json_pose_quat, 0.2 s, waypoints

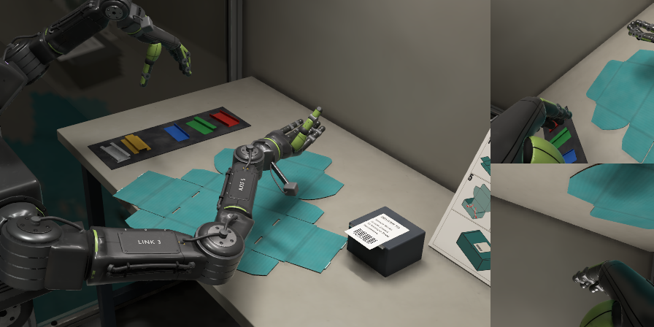R 771 -64 214, 83 -4 55, 50 49 -71, 96, tips 15 -12 123, 21 106 124, 4 106 125, -13 107 122, -28 104 102. L 544 229 272, 0 0 -100, -100 0 0, 96, tips 15 12 123, 21 -106 124, 4 -106 125, -13 -107 122, -28 -104 102. Base. Camera -212 -1171 960, 50 71 -50, 82 -57 1
{"right": {"position": [0.771, -0.064, 0.214], "rotation": [0.758, -0.223, 0.416, -0.450], "gripper": 0.096, "thumb": [0.015, -0.012, 0.123], "index": [0.021, 0.106, 0.124], "middle": [0.004, 0.106, 0.125], "ring": [-0.013, 0.107, 0.122], "little": [-0.028, 0.104, 0.102]}, "left": {"position": [0.544, 0.229, 0.272], "rotation": [0.001, 0.707, -0.707, -0.001], "gripper": 0.096, "thumb": [0.015, 0.012, 0.123], "index": [0.021, -0.106, 0.124], "middle": [0.004, -0.106, 0.125], "ring": [-0.013, -0.107, 0.122], "little": [-0.028, -0.104, 0.102]}, "base": [0.000, 0.000, 0.000]}

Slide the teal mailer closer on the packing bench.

{"right": {"position": [0.765, -0.073, 0.194], "rotation": [0.695, -0.085, 0.586, -0.408]}, "left": {"position": [0.544, 0.228, 0.271], "rotation": [0.000, 0.707, -0.707, 0.000]}}
